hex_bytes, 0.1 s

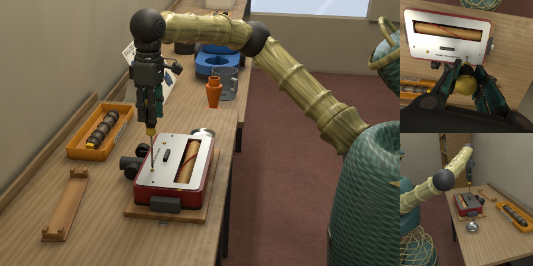R -121 533 1190, 0 100 0, -29 0 -96, 31. Camera 744, 1 44 90, 100 -2 0

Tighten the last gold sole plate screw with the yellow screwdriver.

7F67FF8157FF800659CEF
